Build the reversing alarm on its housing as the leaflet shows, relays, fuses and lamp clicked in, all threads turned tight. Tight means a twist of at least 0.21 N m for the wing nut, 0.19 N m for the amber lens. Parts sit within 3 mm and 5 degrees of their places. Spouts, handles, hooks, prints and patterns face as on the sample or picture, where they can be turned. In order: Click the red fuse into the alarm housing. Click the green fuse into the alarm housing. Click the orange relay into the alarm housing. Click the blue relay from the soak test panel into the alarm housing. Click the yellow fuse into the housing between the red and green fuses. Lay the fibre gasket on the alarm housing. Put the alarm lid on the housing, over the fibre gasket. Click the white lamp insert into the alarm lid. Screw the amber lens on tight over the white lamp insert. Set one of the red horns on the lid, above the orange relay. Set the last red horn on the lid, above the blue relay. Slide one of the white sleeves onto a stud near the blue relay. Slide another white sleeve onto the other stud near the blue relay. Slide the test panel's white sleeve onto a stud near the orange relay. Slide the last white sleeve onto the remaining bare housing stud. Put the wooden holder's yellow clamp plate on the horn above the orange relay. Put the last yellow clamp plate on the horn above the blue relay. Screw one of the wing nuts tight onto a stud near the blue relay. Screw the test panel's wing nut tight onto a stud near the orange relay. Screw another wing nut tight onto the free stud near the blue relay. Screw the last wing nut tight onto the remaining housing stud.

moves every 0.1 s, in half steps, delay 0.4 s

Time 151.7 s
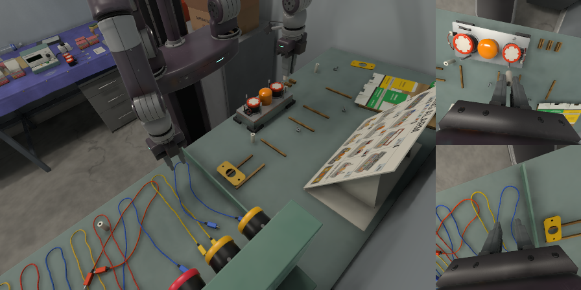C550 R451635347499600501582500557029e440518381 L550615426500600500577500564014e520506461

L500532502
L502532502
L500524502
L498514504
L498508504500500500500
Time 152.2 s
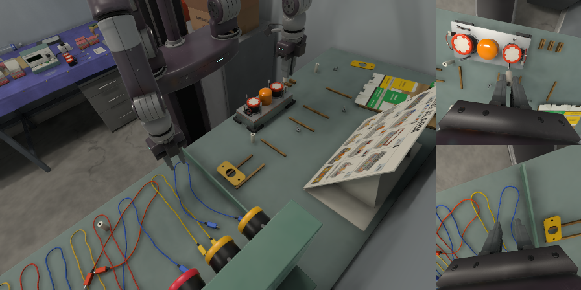C550 R451635347499600501582500557029e440518381 L550619426500600500577500564014e522508459

L498508502
hold
L500500502
hold
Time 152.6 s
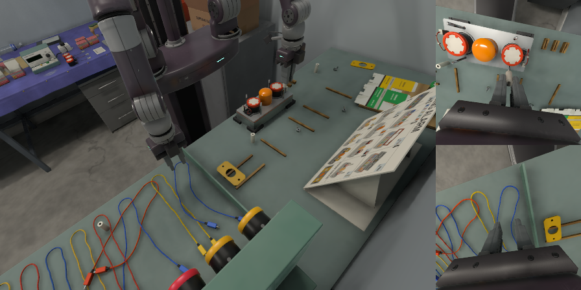C550 R451635347499600501582500557029e439518381 L550624426500600500577500564014e524510457

hold
L498514502
L498528502
L500534502
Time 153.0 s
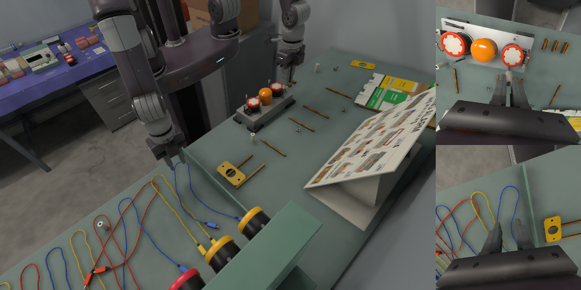C550 R451635347499600501582500557029e440518381 L550625426500600500577500564014e524510457

L500542502
L502546500
L500532500
L498520502
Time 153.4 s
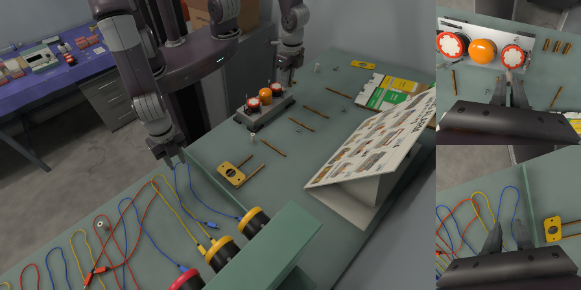C550 R451635347500600501582500557029e440518381 L550629426500600500577500564014e526513454

L498512502
hold
L500500502
hold
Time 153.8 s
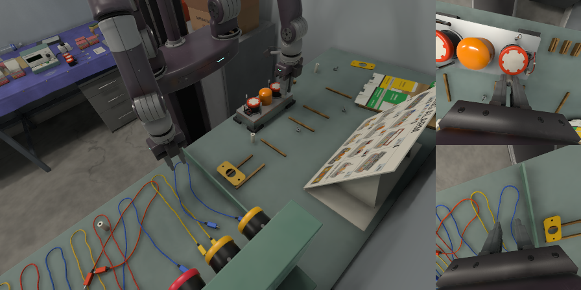C550 R451635347499600501582500557029e440518381 L550637426500600500577500564014e529518451

hold
L500500502500500500510
hold
hold
hold
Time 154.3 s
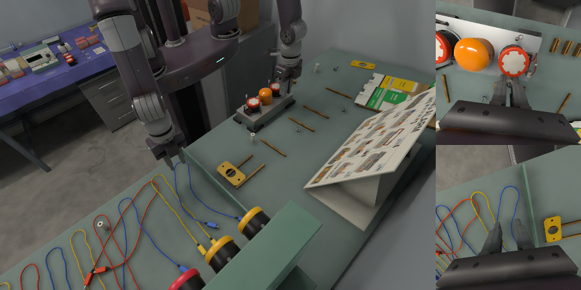C550 R451635347499600501582500557029e440518381 L550638426500600500577500564014e529518450

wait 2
L500480502
L500460502
L502444506500498500500
L511440516500494500500
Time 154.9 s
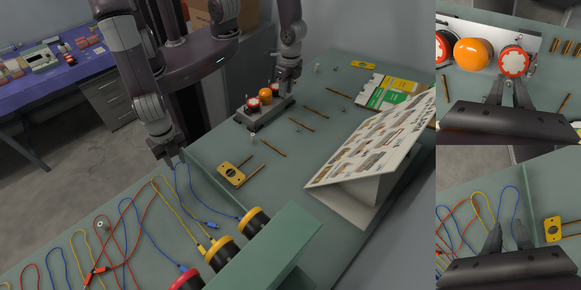C550 R451635347499600501582500557029e439518381 L550638426500600500577500564024e529518450

L532464543500484500500
L553498570500472500500
L568516585500466500500
L572522591502464500503
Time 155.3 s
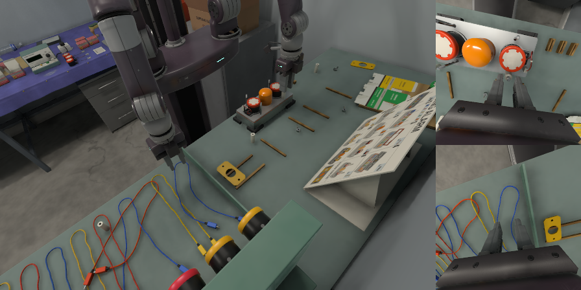C550 R451635347499600501582500557029e439518381 L551628426500600500576500565024e525512456

L574524593502462500500
L572524593502462498500
L572524593502462498500
L573526595502462498500
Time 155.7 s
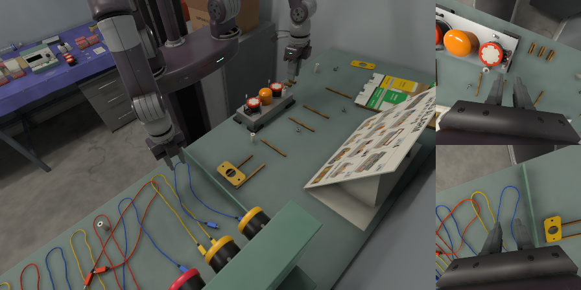C550 R451635347499600501582500557029e440518381 L563628441500600499561501579024e534512465

L572526593502462498500
L570524593502462498500
L566522585502466498500
L560518575502470498500
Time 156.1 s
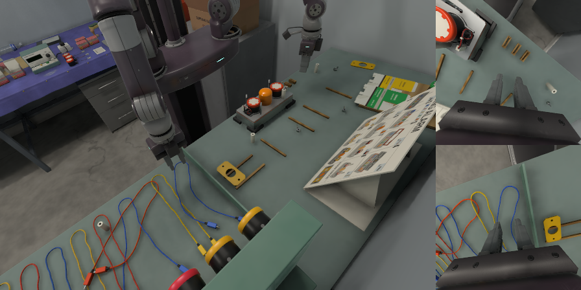C550 R451635347500600501582500557029e439518381 L579633461500600499536501593027e545518475

L543514556502478498500
L526510537502486498500
L513504517502492498500
hold
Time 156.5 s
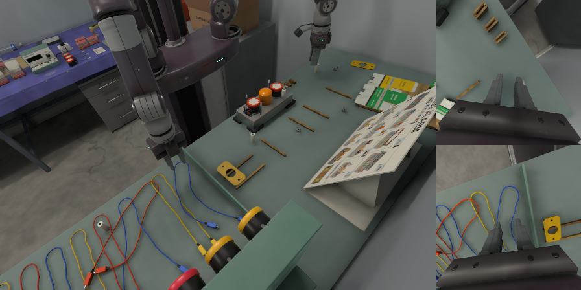C550 R451635347499600501582500557029e439518381 L594638480500600499510501599027e555525486

hold
hold
hold
hold
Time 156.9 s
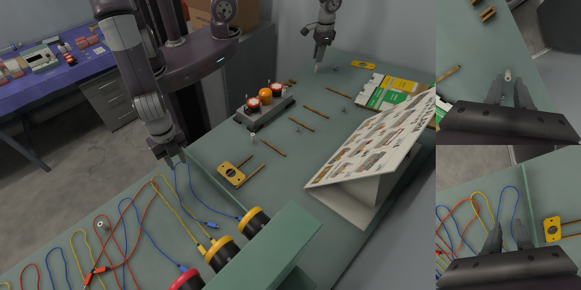C550 R451635347499600501582500557029e440518381 L599640487500600500500500600027e557527488

L498512502
L498524502
L498530500
L498530500
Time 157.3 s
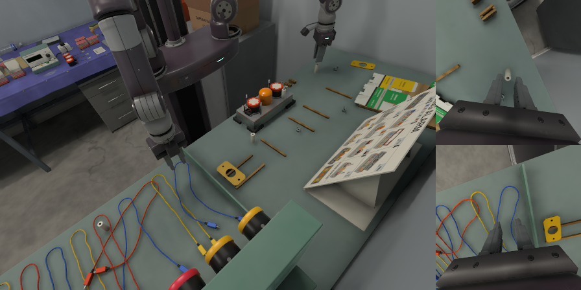C550 R451635347499600501582500557029e440518381 L599640487501600500500500600027e557527488

L498528500
L496522502
hold
L498500500
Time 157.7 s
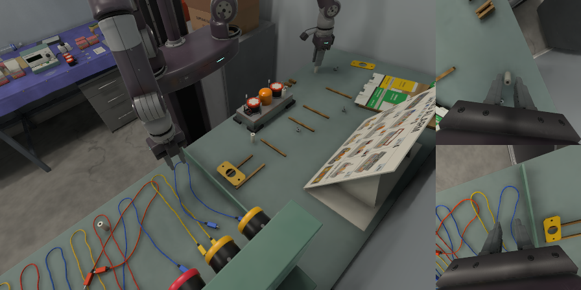C550 R451635347499600501582500557029e440518381 L599647487500600500500500600027e560532488

L498498500
L498498500500500500473
hold
hold
